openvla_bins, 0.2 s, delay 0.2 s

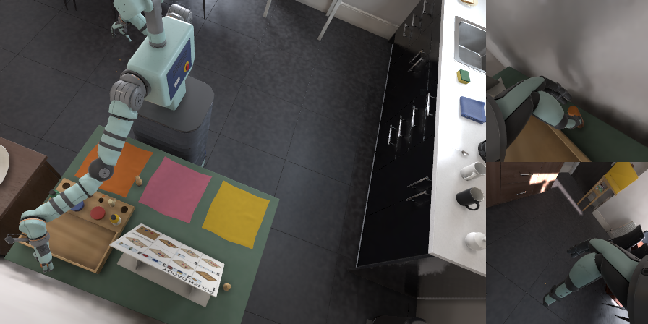R -658 -673 1619, -4 46 89, -94 -31 12, 81, tips 13 -10 103, 18 89 104, 3 90 105. L -775 396 1152, -47 61 64, -67 -71 19, 36, tips 13 -15 105, 18 -64 106, 3 -64 105. Base. Camera 2214, 19 -41 -89

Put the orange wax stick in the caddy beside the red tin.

128 128 128 128 128 128 255 128 128 128 128 128 128 128 128 128 127 129 131 128 128 128 113 128 128 128 128 128 128 128 128 128 128 128 128
